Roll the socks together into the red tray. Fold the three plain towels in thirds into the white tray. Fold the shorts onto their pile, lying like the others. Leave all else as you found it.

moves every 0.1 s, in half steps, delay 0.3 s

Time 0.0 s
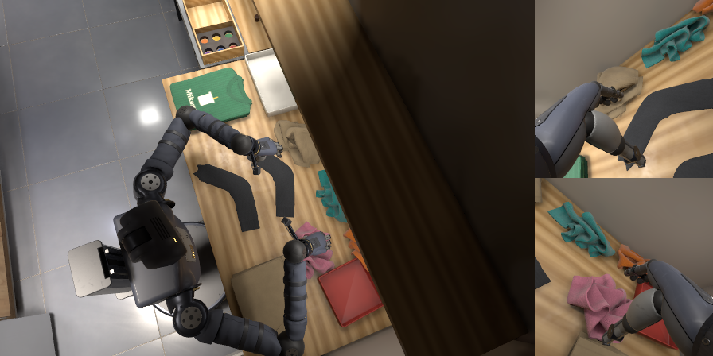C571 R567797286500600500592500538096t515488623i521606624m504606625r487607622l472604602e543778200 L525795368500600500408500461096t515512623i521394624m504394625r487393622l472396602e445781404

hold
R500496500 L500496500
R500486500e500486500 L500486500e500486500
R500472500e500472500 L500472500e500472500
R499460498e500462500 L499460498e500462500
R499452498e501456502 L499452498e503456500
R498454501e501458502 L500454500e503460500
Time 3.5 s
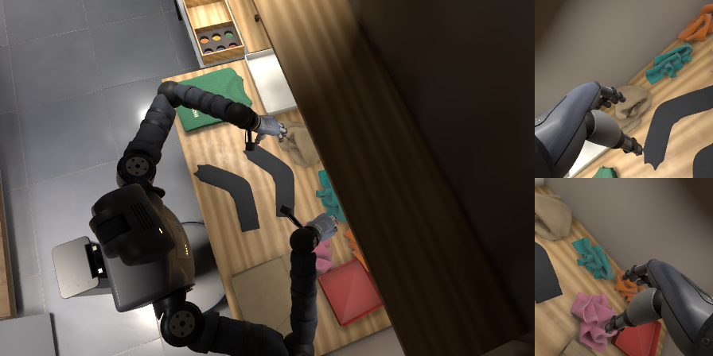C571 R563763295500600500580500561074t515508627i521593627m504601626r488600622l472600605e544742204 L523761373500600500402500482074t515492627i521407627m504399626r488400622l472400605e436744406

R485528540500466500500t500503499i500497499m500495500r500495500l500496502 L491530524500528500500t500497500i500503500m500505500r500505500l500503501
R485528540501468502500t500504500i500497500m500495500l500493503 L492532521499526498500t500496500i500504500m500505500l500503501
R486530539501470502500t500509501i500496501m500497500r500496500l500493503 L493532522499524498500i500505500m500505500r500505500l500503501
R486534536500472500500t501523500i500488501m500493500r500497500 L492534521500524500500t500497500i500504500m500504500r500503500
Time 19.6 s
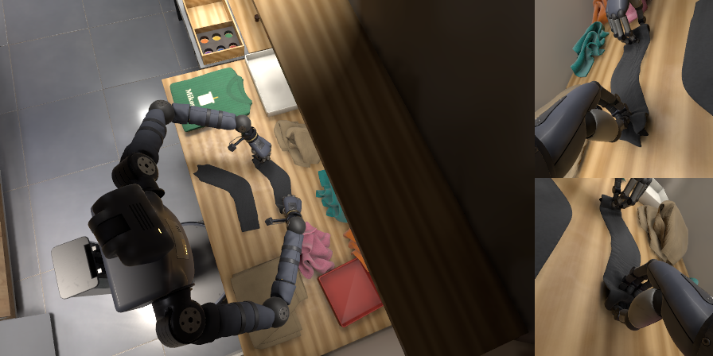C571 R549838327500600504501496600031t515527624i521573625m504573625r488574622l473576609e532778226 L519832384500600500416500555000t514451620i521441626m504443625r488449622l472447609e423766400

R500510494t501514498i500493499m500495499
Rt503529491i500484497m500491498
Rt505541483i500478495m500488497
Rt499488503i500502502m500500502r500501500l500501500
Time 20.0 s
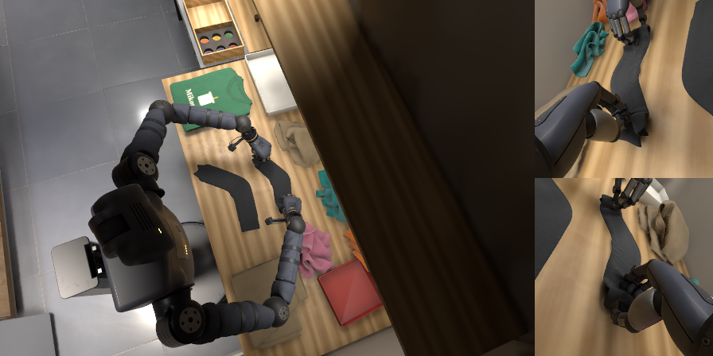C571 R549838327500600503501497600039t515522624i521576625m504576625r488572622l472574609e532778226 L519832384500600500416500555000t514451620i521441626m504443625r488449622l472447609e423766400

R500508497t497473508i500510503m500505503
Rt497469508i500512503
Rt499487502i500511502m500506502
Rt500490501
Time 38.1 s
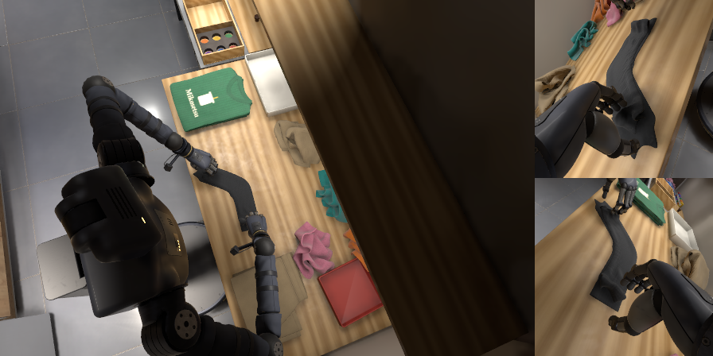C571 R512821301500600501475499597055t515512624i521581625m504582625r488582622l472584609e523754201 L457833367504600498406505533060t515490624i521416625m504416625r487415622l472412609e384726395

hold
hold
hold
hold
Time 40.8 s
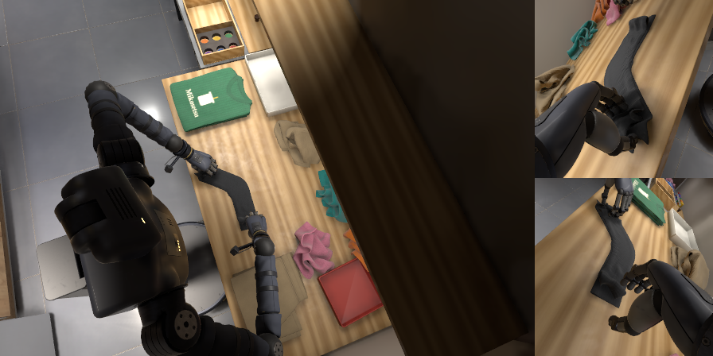C571 R511821301500600501475499597055t515512624i521581625m504582625r488582622l472584609e523754201 L457837367507600498406507533042t515481624i521423625m504424625r487424622l472422610e384730394

L497504500t499504503i500502501r500506500l500506500
Lt499508504i500499501r500505500l500505500
L498506501t499507503m500501501r500504500l500504500
Lt500505502m500501501r500503500l500503500
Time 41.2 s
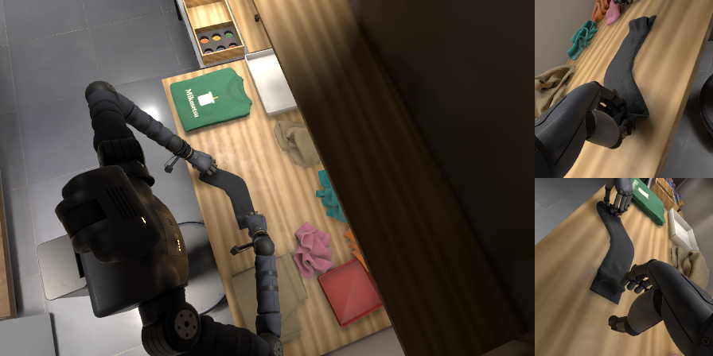C571 R512821301500600501475499597055t515512624i521581625m504582625r488582622l472584609e523754201 L457838367507600498406507533010t517458619i521434624m504432624r487430622l472428610e384730394

Lm500501501r500502500
Lt500505501i500498501m500500501r500499500l501500500
L496506501t499508501i500497501m500498501r500496500l500496500
Lt499510501i500496501m500496501r500494500l500494500
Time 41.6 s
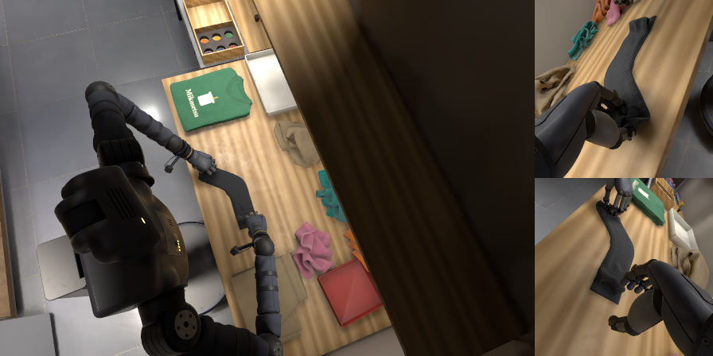C571 R511821301500600501475499597055t515512624i521581625m504582625r488582622l472584609e523754201 L458838367508600498406508533016t516465623i521434624m504434624r487436622l472434610e384731393

L496506501t500509501m500496501r500495500l500494500
Lt500509501i500496501m500496501
Lt500504501i500501500m500500501r500502500l500502500
L498504501t501493499i500504499m500501500r500506500l500506500
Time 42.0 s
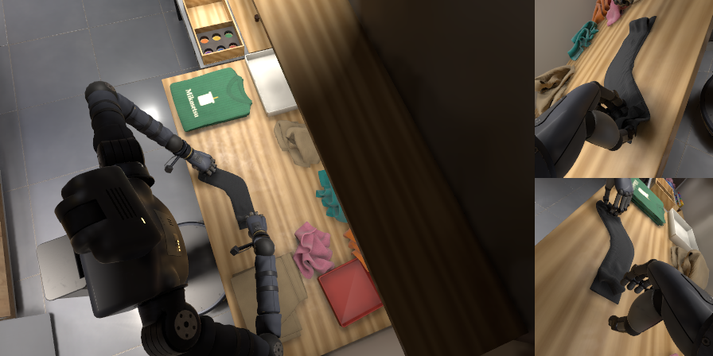C571 R512821301500600501475499597055t515512624i521581625m504582625r488582622l472584609e523754201 L458838367508600498406508533021t515469623i521433625m504433624r487433622l472431610e384731393

Lt502480495i500510498m500505499
Lt504469488i499516495m500508497
L497504500t503471486i499516494m500509497r500503500l500502500
L497504500t503478488i499516494m500508498r500503500l500503500
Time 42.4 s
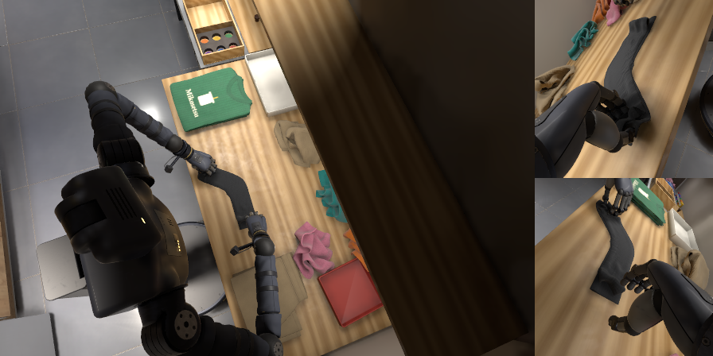C571 R512821301500600501475499597055t515512624i521581625m504582625r488582622l472584609e523754201 L457838367507600498406507533024t515472623i521433625m504432625r487433622l472431610e384730394

Lt503481491i500515495
L498506501t502484492i500514496r500502500l500503500
Lt502482491i500516495m501506498r500503500l500503500
Lt503478489i499518494m501508498l500503500
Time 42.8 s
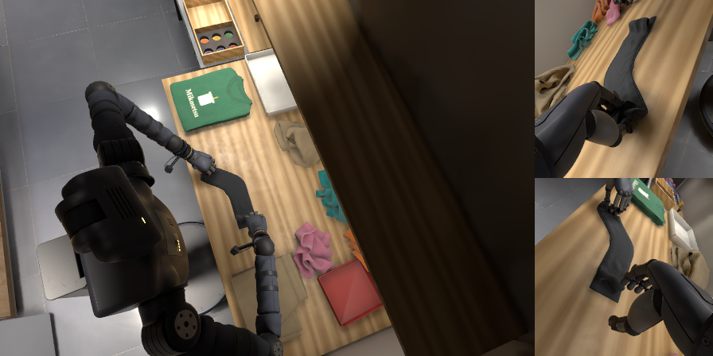C571 R511821301500600501475499597055t515512624i521581625m504582625r488582622l472584609e523754201 L457838367507600498406508533002t516455619i520438624m504439623r487438622l472436610e384731393

L497504500t503476487i499519493r500502500
Lt503474485i499520492m500509497
Lt503473484i499522491m500510496r500502500l500502500
L497506500
Lt504472484
Lr500501500
Li501523491
Lm501510496r500501500l500501500
Lt504472483
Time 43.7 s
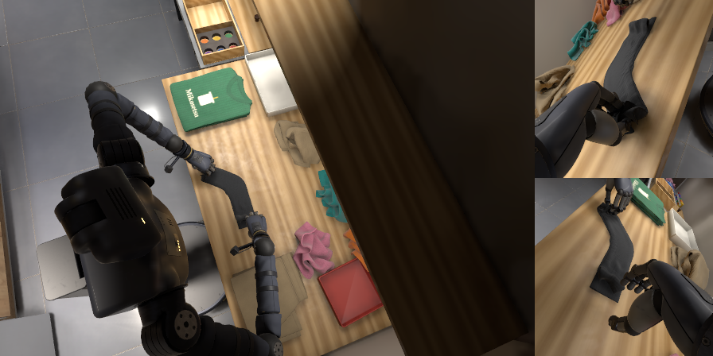C571 R511821301500600501475499597055t515512624i521581625m504582625r488582622l472584609e523754201 L457838367508600498406508533001t516455620i519438625m503441624r487443622l472441610e384731393

Lr500501500
Lt502473485i494521492m501510497
Lt501474486m501509497r500501500
Ll500501500
L498504504501500504500t502478489i499520493r500502500l500502500
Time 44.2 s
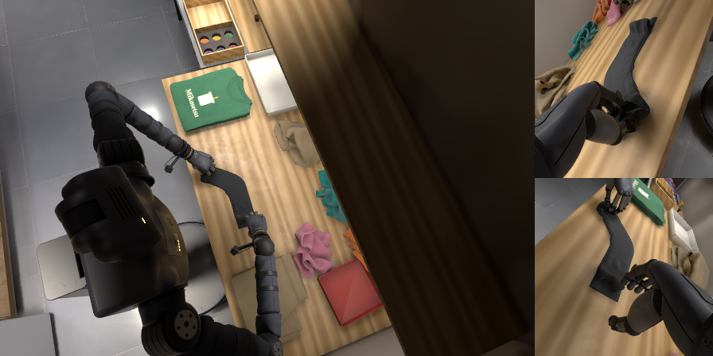C571 R512821301500600501475499597055t515512624i521581625m504582625r488582622l472584609e523754201 L458838367508600498406508533000t519455620i526439625m504441624r487444622l472442610e384731393

L498500504501500507500t502482492i500518494m500507498
L501494502503500513500t502485493i500517494m500506498
L503486500507500518500t501487495i499515495
L506480498508502522500t500491496i499513496m501505498r500501500l501501500
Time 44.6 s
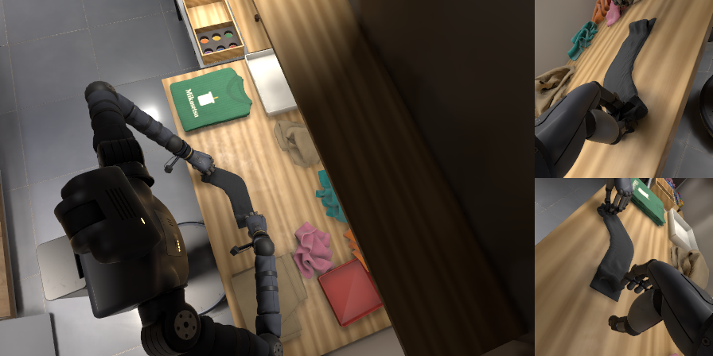C571 R511821301500600501475499597055t515512624i521581625m504582625r488582622l472584609e523754201 L457837367507600498406507533000t516455621i520438626m504442624r487445622l472443610e384730394

L507478496508502525500t500494498i499511497m501504499
L510480499510502526500t499496498i499509497m500503499
R500500500 L510484496511502528500t499497499
L515488492511502528500t499498500i499507498m500502499
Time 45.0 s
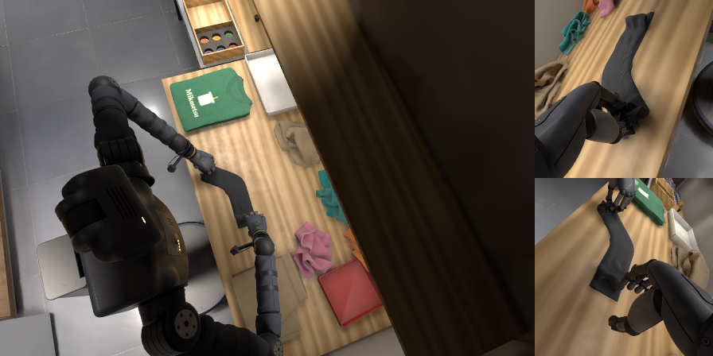C571 R511821301500600501475499597055t515512624i521581625m504582625r488582622l472584609e523754201 L458835367495600502406495534001t517456622i522438626m504442625r487446622l472445610e388727397

L516490491511502528500
L519490491509502529500
L522492492511500530500t500497499i500505499
L522496492512500529500t500498499i500504499m500501500r500501500
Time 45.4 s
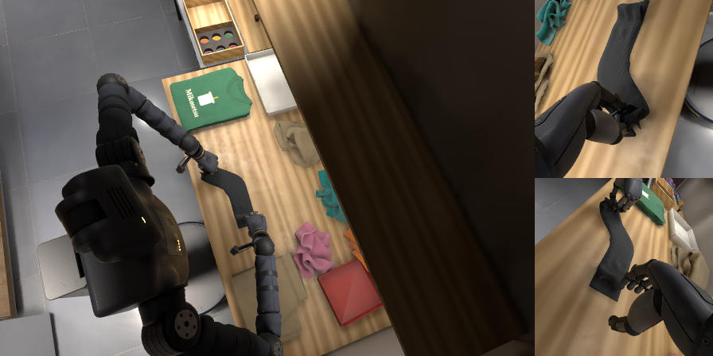C571 R512821301500600501475499597055t515512624i521581625m504582625r488582622l472584609e523754201 L459832367478597508409476534002t516458623i521440626m503443625r487447622l473445610e394728399

L519500491511502528500t500499500l500501500
L519502491511502528500t499500500i500503499
L520504493512500529500
L520506493512500529500
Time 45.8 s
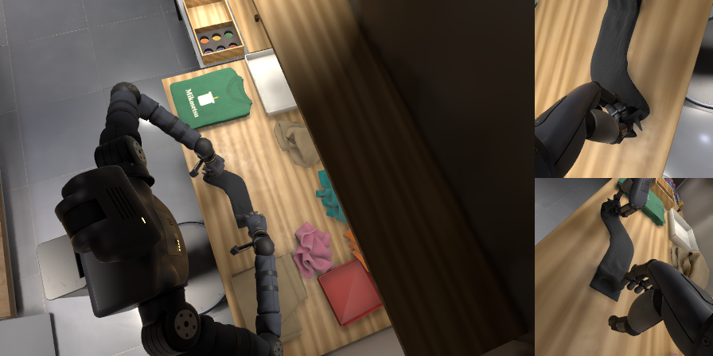C571 R512821301500600501475499597055t515512624i521581625m504582625r488582622l472584609e523754201 L463829365455588516418452531003t516460624i521441626m504443625r487447622l473445610e402738397

L520508493511500528500t500499500
L519510491512500526500
L518510493511500525500t500499500
L515508492509502519500
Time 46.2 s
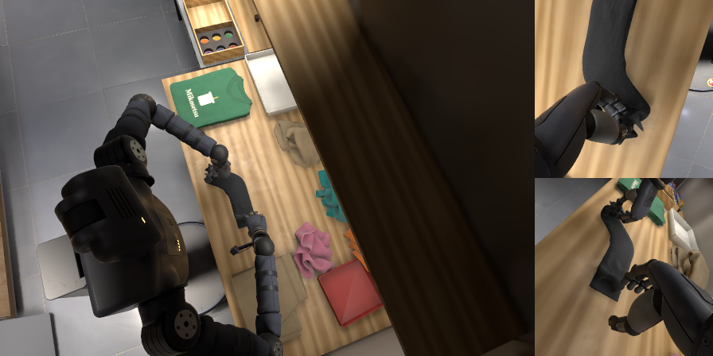C571 R511821301500600501475499597055t515512624i521581625m504582625r488582622l472584609e523754201 L466830364438575523430434527004t515462624i522442626m504443625r487448622l473446610e414748393

L512506495506502513500
L507504496505500509500
hold
hold
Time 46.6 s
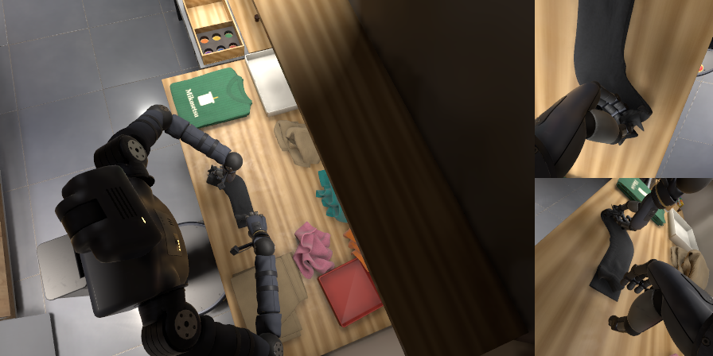C571 R512821301500600501475499597055t515512624i521581625m504582625r488582622l472584609e523754201 L470831362425560528444420522004t515462625i522442626m504443625r487448622l473446610e426755388

hold
L500502500
L503504500500500503500t500499500r500499500l500499500
L506506498t500500499r500497500l500497500
L510506496500500503500t500500499r500495500l500495500
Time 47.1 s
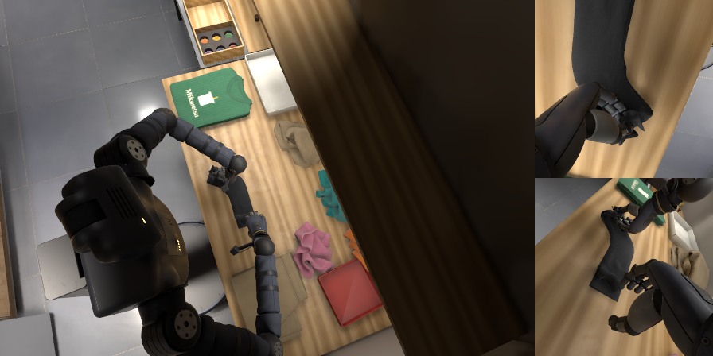C571 R511821301500600501475499597055t515512624i521581625m504582625r488582622l472584609e523754201 L471831362423557530447418521005t515462625i521442625m504443625r487448622l473446610e429756386

L510504496503500503500
L507500496t500504500i499497500m500496500r500493500l500494500
L507498496t500505500i499496500r500495500l500495500
L506494498t500506500i499495500m500495500r500496500l500495500
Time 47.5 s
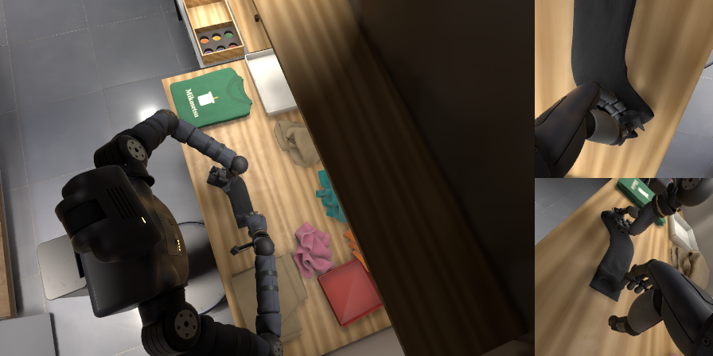C571 R512821301500600501475499597055t515512624i521581625m504582625r488582622l472584609e523754201 L472832362422555529449417521005t515463624i521442625m504443625r487445622l473443610e430757385

L506492498t500507500i500493500m500493500r500494500l500493500
L506492498t500504500i501496500m500496500r500496500l500495500
L507494496t500505500i501495500m500494500r500494500l500494500
L507496496i500496500r500496500
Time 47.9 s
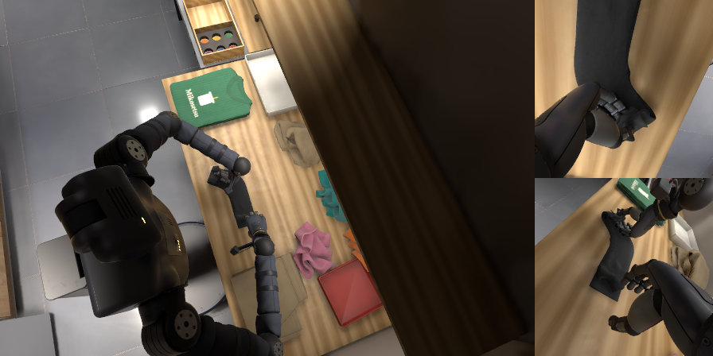C571 R511821301500600501475499597055t515512624i521581625m504582625r488582622l472584609e523754201 L473832361422554530449416520014t515468624i520439625m504439625r487439622l473437610e432758384

L510498496t500504500i500496500m500496500r500496500l500496500
L510498496t500504500i500497500m500497500r500496500l500497500
L510498496i500498500
L510498496i500498500m500497500r500497500l500497500
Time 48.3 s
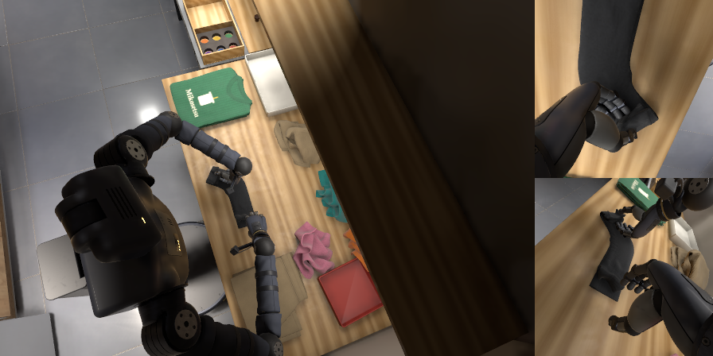C571 R511821301500600501475499597055t515512624i521581625m504582625r488582622l472584609e523754201 L475831360422554530449416520026t515474624i521432625m504432625r487432622l473430610e433758384

L509496495t500501500
L509496495t500502500i500498500m500498500
L509494495497500497500r500499500
L509494498498500494500t500502500i500498500m500498500r500499500l500499500
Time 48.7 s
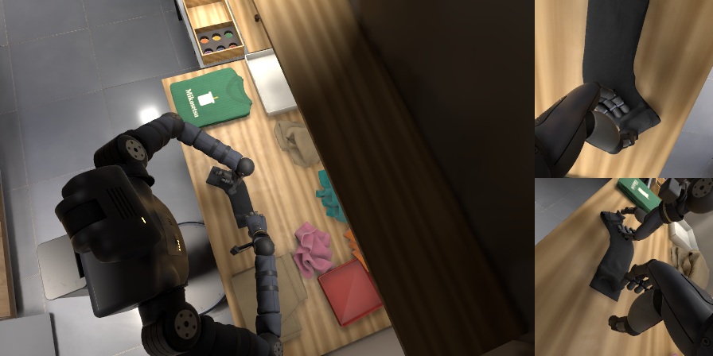C571 R511821301500600501475499597055t515512624i521581625m504582625r488582622l472584609e523754201 L477830360422554530449416520033t515477624i521429625m504429625r487428622l473427610e435758383

L507494499496500493500
L506492498498500491500t500501500r500499500l500498500
L505492496496500490500
L505494496495500491500
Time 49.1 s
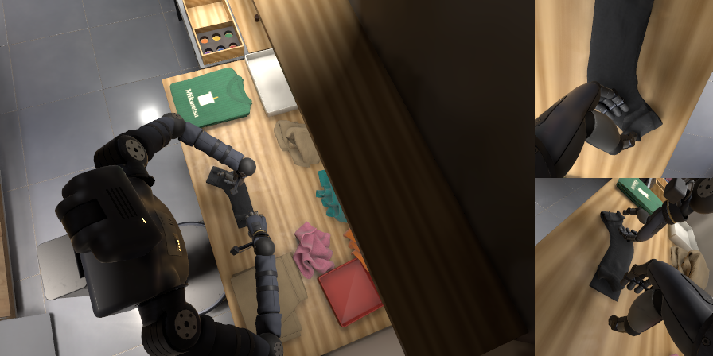C571 R512821301500600501475499597055t515512624i521581625m504582625r488582622l472584609e523754201 L479829359423556529448417521037t515479624i521427625m504427625r487427622l473425610e436758383

L504494499498500494500
L503496500499500496500
hold
hold
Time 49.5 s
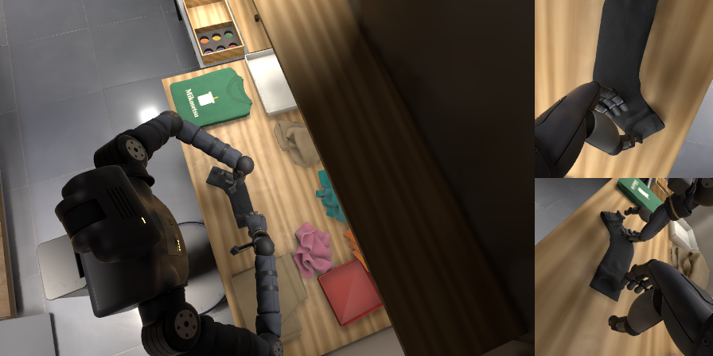C571 R511821301500600501475499597055t515512624i521581625m504582625r488582622l472584609e523754201 L481828358427562528442422523039t515480624i521426625m504426625r487426622l473423610e434757384

hold
L500496500498500494500t500501500i500499500r500499500
L500490500496500490500t500502500i500498500m500499500r500498500l500499500
L496486501494500484500
